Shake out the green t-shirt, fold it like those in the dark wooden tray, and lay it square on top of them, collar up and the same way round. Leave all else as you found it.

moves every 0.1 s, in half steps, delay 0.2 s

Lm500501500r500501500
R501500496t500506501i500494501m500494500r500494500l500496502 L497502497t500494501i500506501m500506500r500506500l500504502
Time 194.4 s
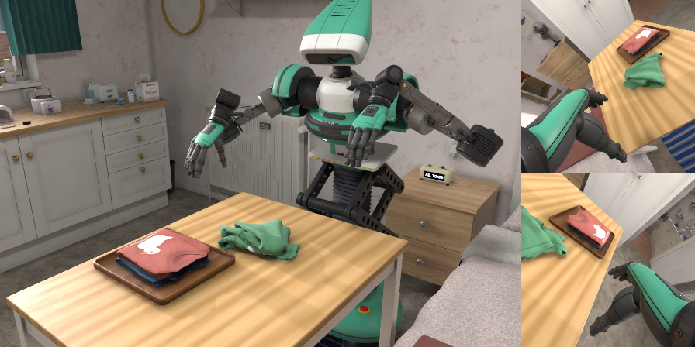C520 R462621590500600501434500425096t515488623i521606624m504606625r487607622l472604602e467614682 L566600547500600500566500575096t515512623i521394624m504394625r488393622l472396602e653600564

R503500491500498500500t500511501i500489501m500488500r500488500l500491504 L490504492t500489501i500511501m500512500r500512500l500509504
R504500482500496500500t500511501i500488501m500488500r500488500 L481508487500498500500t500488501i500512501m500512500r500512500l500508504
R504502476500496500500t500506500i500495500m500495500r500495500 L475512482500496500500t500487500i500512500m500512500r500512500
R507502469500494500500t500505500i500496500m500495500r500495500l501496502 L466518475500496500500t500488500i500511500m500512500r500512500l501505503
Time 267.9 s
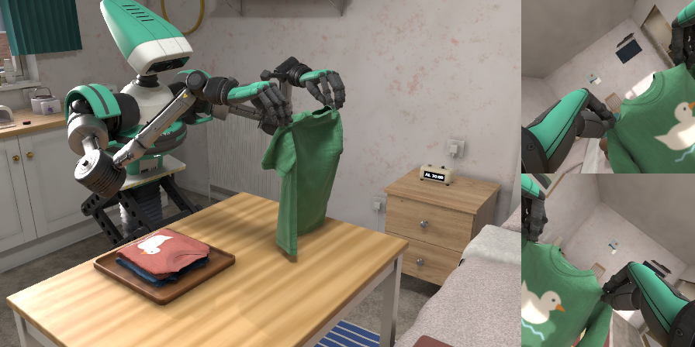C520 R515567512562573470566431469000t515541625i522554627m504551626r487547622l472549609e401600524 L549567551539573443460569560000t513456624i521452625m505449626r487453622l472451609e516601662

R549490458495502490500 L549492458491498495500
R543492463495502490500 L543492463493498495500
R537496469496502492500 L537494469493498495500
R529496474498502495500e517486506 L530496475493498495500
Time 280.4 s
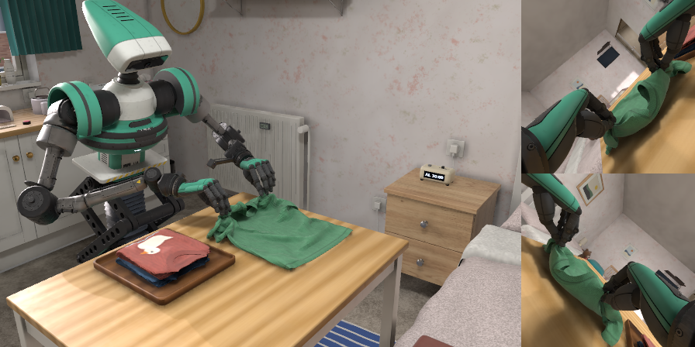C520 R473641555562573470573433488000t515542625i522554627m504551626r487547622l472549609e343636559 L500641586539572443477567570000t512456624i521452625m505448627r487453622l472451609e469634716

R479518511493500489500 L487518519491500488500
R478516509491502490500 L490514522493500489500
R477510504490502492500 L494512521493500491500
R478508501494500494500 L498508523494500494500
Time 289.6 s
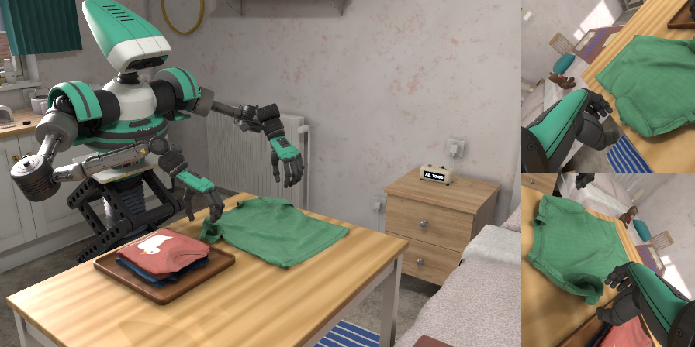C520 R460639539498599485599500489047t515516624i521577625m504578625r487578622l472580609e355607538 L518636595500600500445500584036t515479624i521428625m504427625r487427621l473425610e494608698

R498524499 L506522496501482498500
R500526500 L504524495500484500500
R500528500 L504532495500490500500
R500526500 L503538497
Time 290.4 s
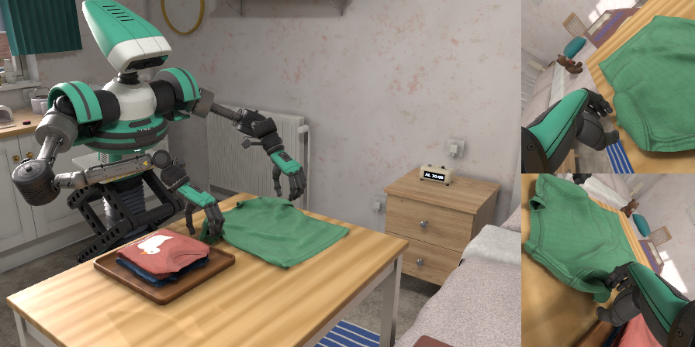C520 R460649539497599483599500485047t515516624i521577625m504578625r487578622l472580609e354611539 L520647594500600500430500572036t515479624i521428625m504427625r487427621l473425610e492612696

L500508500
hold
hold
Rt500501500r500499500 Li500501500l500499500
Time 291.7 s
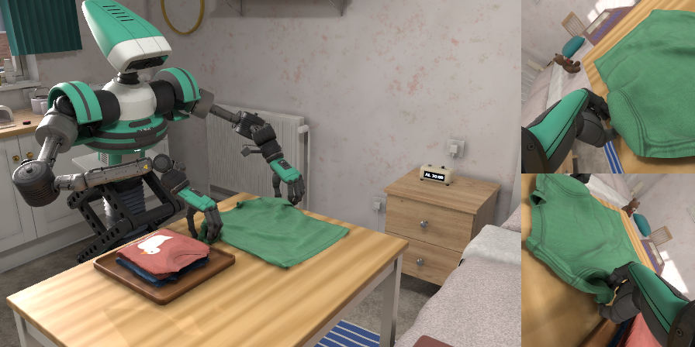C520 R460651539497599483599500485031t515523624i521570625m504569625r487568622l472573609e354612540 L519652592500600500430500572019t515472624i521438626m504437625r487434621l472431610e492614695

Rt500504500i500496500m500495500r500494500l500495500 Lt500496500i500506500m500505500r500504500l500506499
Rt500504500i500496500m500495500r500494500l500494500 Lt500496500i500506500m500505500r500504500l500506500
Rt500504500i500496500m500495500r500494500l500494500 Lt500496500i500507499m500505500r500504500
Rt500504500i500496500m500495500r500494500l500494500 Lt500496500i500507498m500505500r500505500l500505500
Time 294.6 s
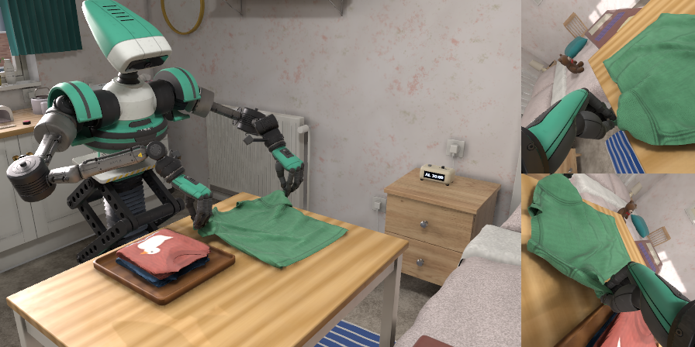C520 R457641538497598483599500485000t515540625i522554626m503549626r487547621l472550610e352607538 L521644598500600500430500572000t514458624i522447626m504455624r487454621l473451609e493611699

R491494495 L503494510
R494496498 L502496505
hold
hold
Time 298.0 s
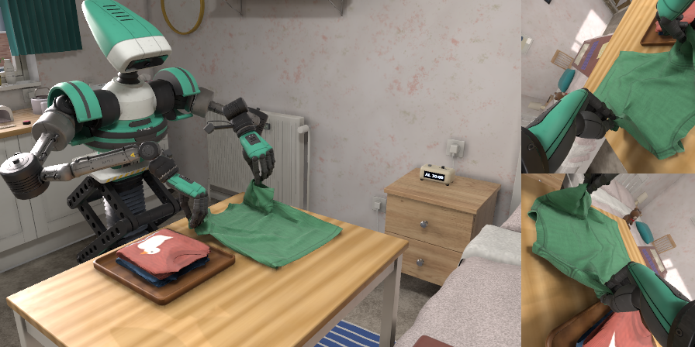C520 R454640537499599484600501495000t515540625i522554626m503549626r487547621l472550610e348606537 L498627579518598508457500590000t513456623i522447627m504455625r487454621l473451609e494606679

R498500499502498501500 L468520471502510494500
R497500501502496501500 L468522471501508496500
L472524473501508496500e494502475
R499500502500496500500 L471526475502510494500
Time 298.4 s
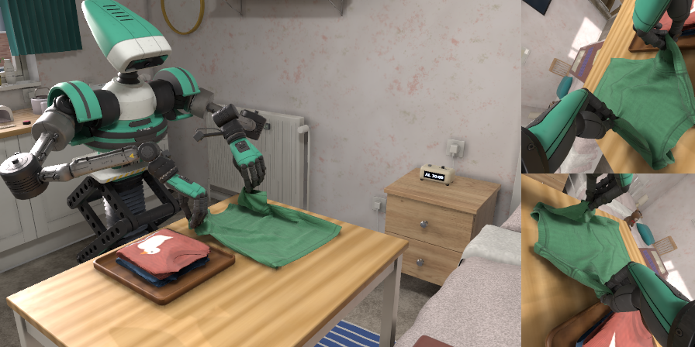C520 R454640537499599485600500497000t515540625i522554626m503549626r487547621l472550610e347606537 L491631573522597508463500593000t514456623i522446627m504455625r487454621l473451609e492608673

L475526476502510494500
R500498500500496500500 L476528478501508496500
L477532481501506496500
R500500500500498500500 L479532482499506496500
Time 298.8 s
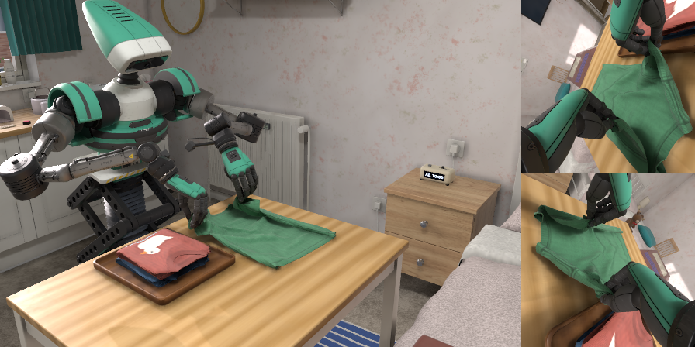C520 R454641537500599485600500499000t515540625i522554626m503549626r487547621l472550610e347606537 L486636568526596509469500595000t513456623i522446627m504455625r487454621l473451609e491608668

R500500500500498500500 L483530483499506496500
L488524487501506498500
R499500502500498500500 L490520492501504498500
L491516495i495529485
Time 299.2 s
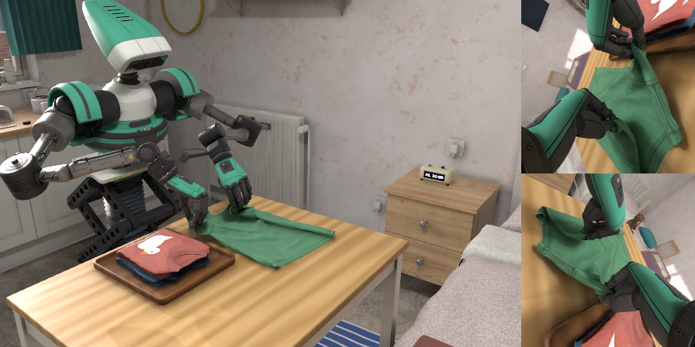C520 R454641537500599486600500501000t516540625i522554626m503549626r487547621l472550610e347606537 L482643564529595508473500596000t513456623i523446627m504455625r487454621l473451609e489611665

L493512495500502500500
L497506497500502500500
hold
hold
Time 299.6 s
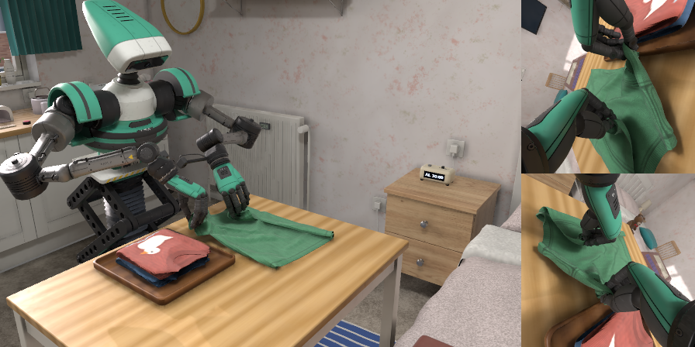C520 R454641537500599486600500502000t516540625i522554627m503549626r487547621l472550610e347606537 L480646563530595508475500597000t514455623i523446627m504455625r487454621l473451609e487612663

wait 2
L499504502
L501508503
L501510503
L502508501
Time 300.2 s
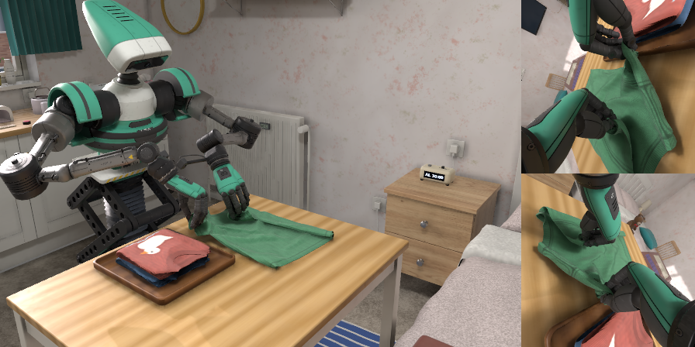C520 R454641537500599486600500502000t516540625i522554627m503549626r487547621l472550610e347606537 L480647563530595507475500597000t514455623i523446627m504455625r487454621l473451609e487613664

L500506500
hold
hold
hold
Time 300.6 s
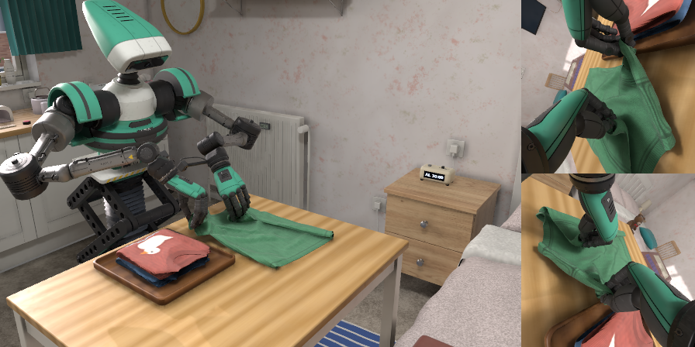C520 R454641537500599486600500502000t516540625i522554627m503549626r487547621l472550610e347606537 L481648563530595508475500597000t514455623i523446627m504455625r487454621l473451609e487613664

Lt506468481i495525488m501507495r500497500l499498500
Lt504487493i497510495m500492501r500489501l498492501
Lt502512500i498491498m499485500r500484501l498480501
Lt501522502i499485499m499480501r500483501l500479500
Lt502526502i498484498r501491499l501486499
Lt501517502m500487501r500491499l502494499
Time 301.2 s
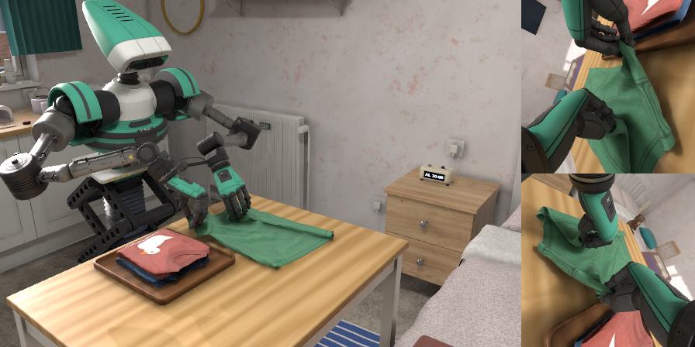C520 R454641537500599486600500502000t516540625i522554627m503549626r487547621l472550610e347606537 L481648563530595507475500597000t513455622i522444626m504449625r487444622l471443610e487613664

Lt500505500i499496500m500494500l501498499
Lt500499501i500500501
Lt500498500i501502501
hold
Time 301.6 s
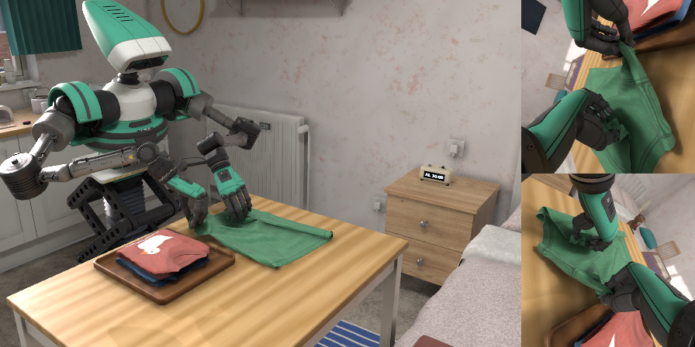C520 R454641537500599486600500502000t516540625i522554627m503549626r487547621l472550610e347606537 L481648563530595507475500597034t515479624i520428625m504430626r487431621l472428609e487613664

Lt500499500i500501500
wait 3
L500496500
L500488500
L500480500
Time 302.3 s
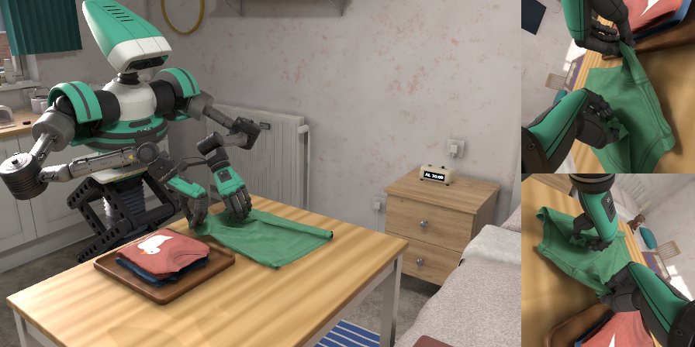C520 R454641537500599486600500502000t516540625i522554627m503549626r487547621l472550610e347606537 L481648563530595507475500597031t515476625i521430626m504430626r487430621l472428609e487613664

L499472502
L503466503499500502500
L508460507499500508500
L519456513497500514500
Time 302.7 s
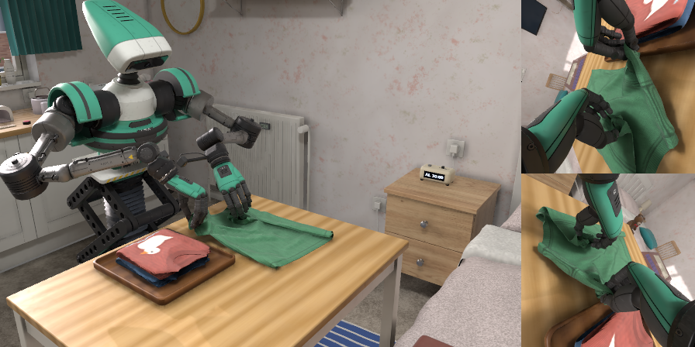C520 R454641537500599486600500502000t516540625i522554627m503549626r487547621l472550610e347606537 L481644563530595507475500597031t515476625i521430626m504430626r487430621l472428609e488612664

L533452520496500518500e519480530
R500498500 L544456525495500519500
L549464529495500519500
L549478529496500516500
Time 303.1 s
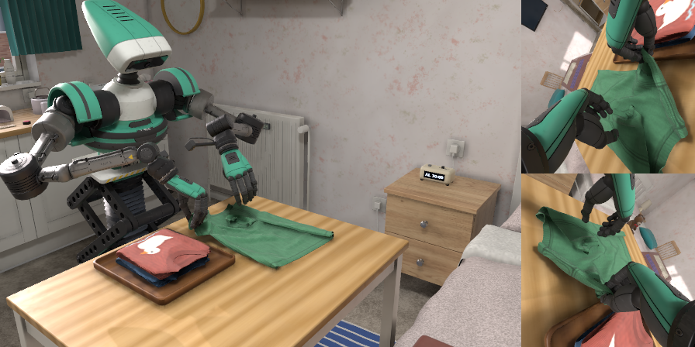C520 R454641537500599486600500502000t516540625i522554627m503549626r487547621l472550610e347606537 L485635566520598505475500597031t515476625i521430626m504430626r487430621l472428609e490609667

L549482529496500511500
L551486529497500509500
L554488532498500510500
L554490532498500510500
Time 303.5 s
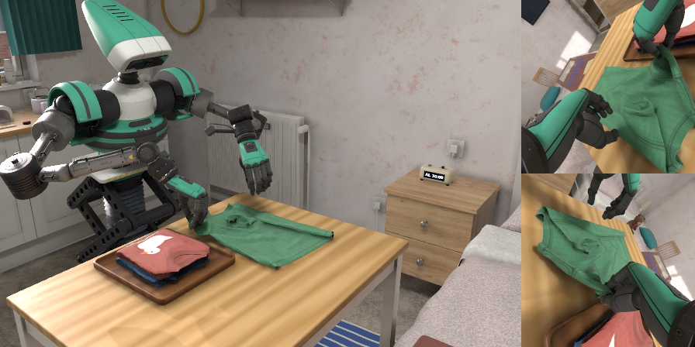C520 R454641537500599486600500502000t516540625i522554627m503549626r487547621l472550610e347605537 L495630572510600502475500597031t515476625i521430626m504430626r487430621l472428609e493607675

L551494529497500508500
L544496526498500506500
L539496523498500506500
L532496518
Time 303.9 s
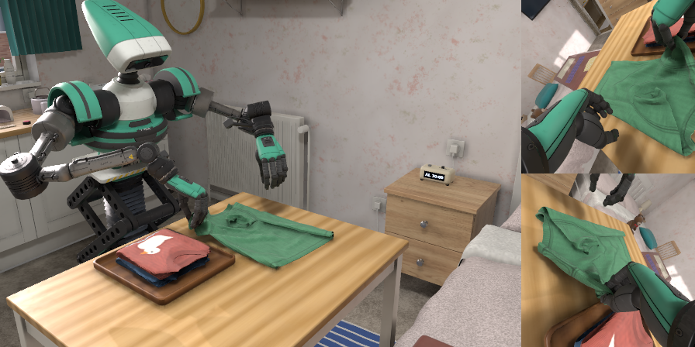C520 R454641537500599486600500502000t516540625i522554627m503549626r487547621l472550610e347605537 L506629578503600501475500597031t515476625i521430626m504430626r487430621l472428609e494607681

L523500513501500503500
L514500507501500503500
hold
L501498503
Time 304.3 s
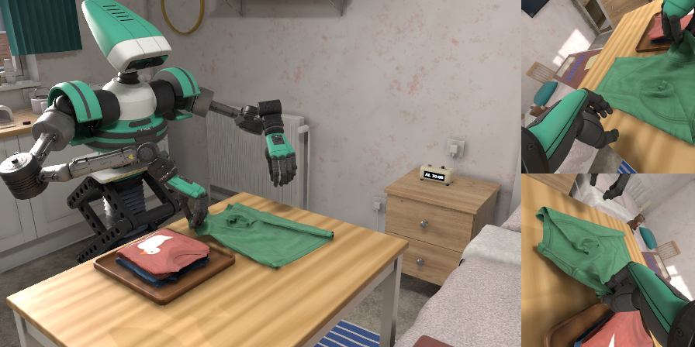C520 R454641537500599486600500502000t516540625i522554627m503549626r487547621l472550610e347605537 L512629581500600500475500597031t515476625i521430626m504430626r487430621l472428609e495606685

hold
hold
R499496502 L500500500
R499490502
R501482503500502500500
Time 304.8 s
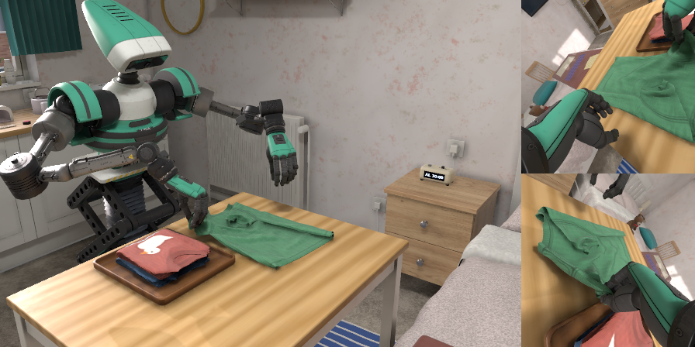C520 R454641537500599486600500502000t516540625i522554627m503549626r487547621l472550610e347605537 L512628582500600500475500597031t515476625i521430626m504430626r487430621l472428609e495606685

R501478504500504500500
R503476510500504500500
R504472512498504499500
R508466518496504501500
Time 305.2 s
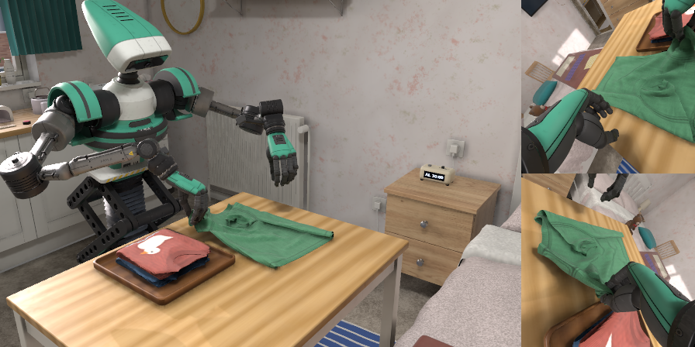C520 R454638537500599486600500500000t516540625i522554627m503549626r487547621l472550610e348605537 L512629582500600500475500597031t515476625i521430626m504430626r487430621l472428609e495606685

R513464524494504500500
R517468530491504501500
R518476532491504501500
R521486535494504500500
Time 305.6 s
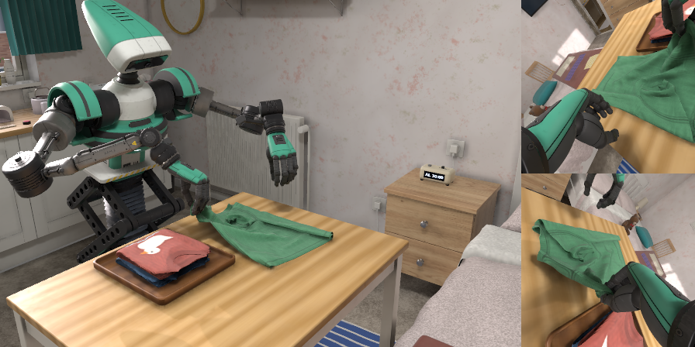C520 R456631541500599483600500497000t515540625i522554626m503549626r487547621l472550610e351604537 L512629581500600500475500597031t515476625i521430626m504430626r487430621l472428609e495606685

R523494536494502500500
R523500536494502500500
R524502539496502501500e539500504
R525502537496502501500
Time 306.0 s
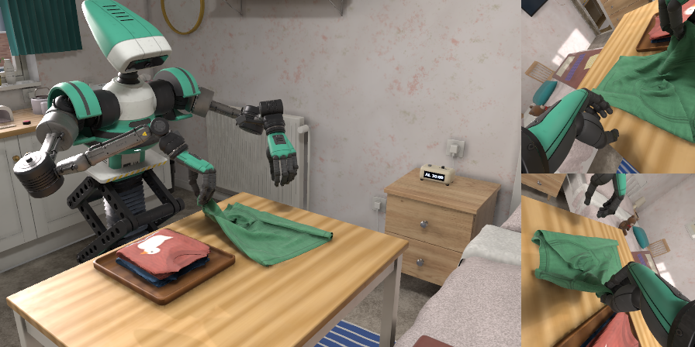C520 R460628547499597478600500495000t515540625i522554626m503549626r487547621l472550610e359605537 L512629582500600500475500597031t515476625i521430626m504430626r487430621l472428609e495606685

R524502534496502501500
R521510531496502501500
R519520528496502501500
R518530526496502501500
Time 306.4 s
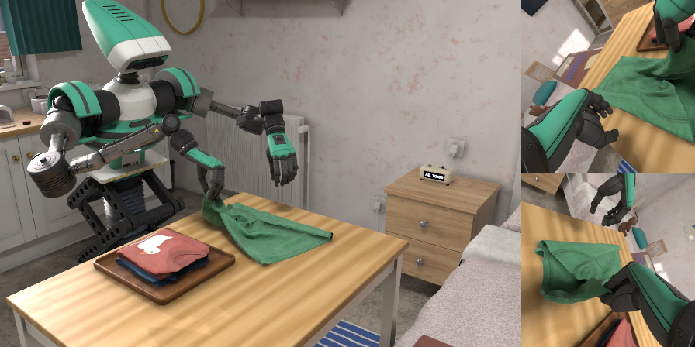C520 R465629554498597474600500493000t515540625i522554626m503549626r487547621l472550610e366605538 L512629582500600500475500597031t515476625i521430626m504430626r487430621l472428609e495606685

R518534526494502500500
R516536525496504501500
R517536523496504501500
R517532519
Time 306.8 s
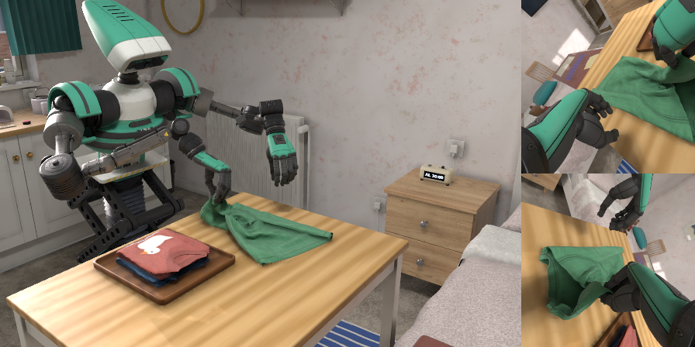C520 R469634560497596471600500492000t515540625i522554626m503549626r487547621l472550610e372608540 L512629582500600500475500597031t515476625i521430626m504430626r487430621l472428609e495606685

R514528516
R510522512
R507518511
R505512508
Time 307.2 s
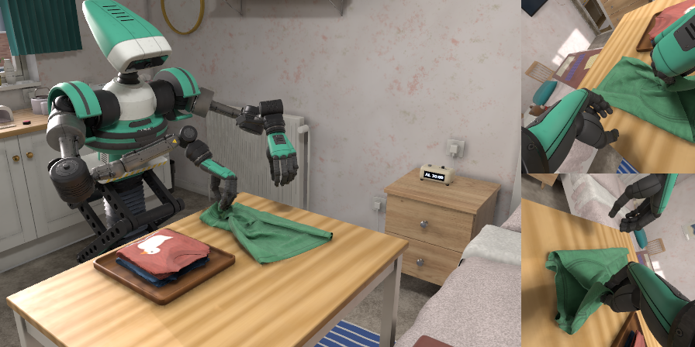C520 R473641564496595469599500490000t515540625i522554626m503549626r487547621l472550610e376611543 L512629582500600500475500597031t515476625i521430626m504430626r487430621l472428609e495606685

R504510506
hold
hold
hold
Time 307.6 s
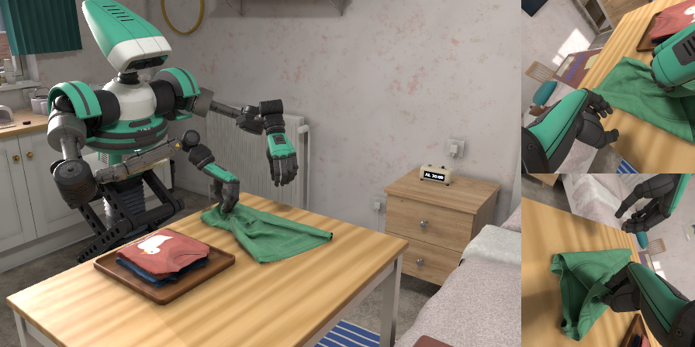C520 R474644565496595469599500490000t515540625i522554626m503549626r487547621l472550610e377613544 L512629582500600500475500597031t515476625i521430626m504430626r487430621l472428609e495606685

hold
R500498500502496501500
R500498500504492499500
R499498497506490500500
R499498496508486501500
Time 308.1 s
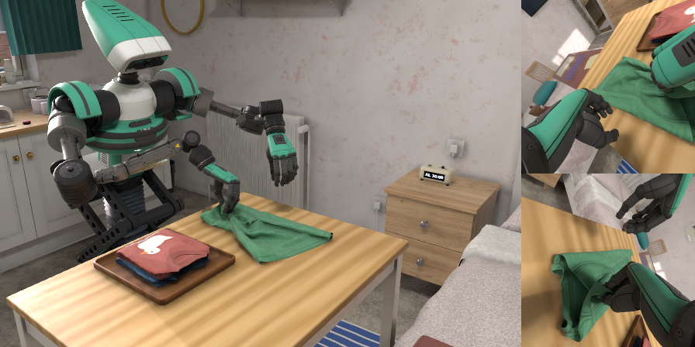C520 R474644566497595470600501492000t515540625i522554626m503549626r487547621l472550610e377613544 L512629582500600500475500597031t515476625i521430626m504430626r487430621l472428609e495606685

R499498496512482502500
R499496496515478501500
R500496494515476501500
R500496494515474501500
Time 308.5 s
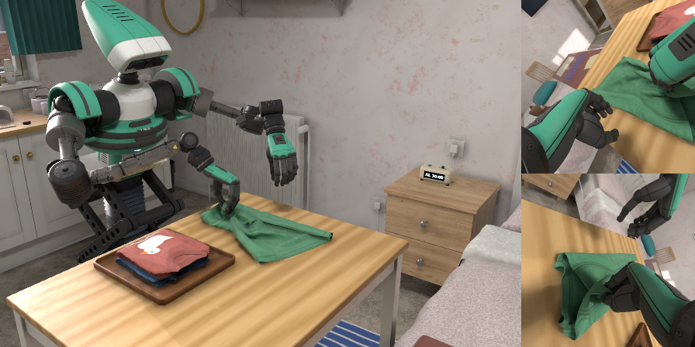C520 R474644565499597476600502503000t516540625i522554626m503549626r487547621l472550610e374612543 L512629582500600500475500597031t515476625i521430626m504430626r487430621l472428609e495606685

R500498494515476501500
R500498494515476501500
R499498496514480503500
R499498496512482502500e499490496
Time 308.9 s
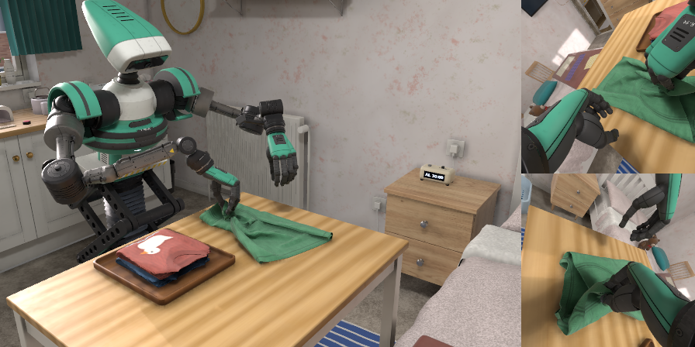C520 R474644564502599487598501520000t516540625i522554627m503549626r487547621l472550610e371611542 L512629582500600500475500597031t515476625i521430626m504430626r487430621l472428609e495606685

R501496498508486501500
R501498498504490499500
hold
hold
